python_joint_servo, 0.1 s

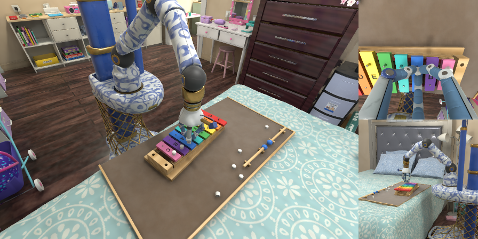R joints -22 40 -34 95 27 53 91, 557 -20 112, 1 1 -100, -40 -91 -1, 9, tips 0 -12 145, 10 5 145, -12 7 145. Torso joints 416. Base. Camera 872 -377 597, -56 53 -64, 68 74 1
arm.servo_j([-0.377, 0.701, -0.594, 1.651, 0.475, 0.931, 1.593])
arm.gripper.move(0.009)
arm.move_thumb(0.000, -0.012, 0.145)
arm.move_index(0.010, 0.005, 0.145)
arm.move_middle(-0.012, 0.007, 0.145)
torso.move(0.416)
base.move(0.000, 0.000, 0.000)

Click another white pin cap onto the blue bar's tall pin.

arm.servo_j([-0.387, 0.700, -0.591, 1.674, 0.477, 0.920, 1.598])
arm.gripper.move(0.014)
arm.move_thumb(0.000, 0.009, 0.131)
arm.move_index(-0.016, -0.009, 0.124)
arm.move_middle(0.015, -0.009, 0.123)
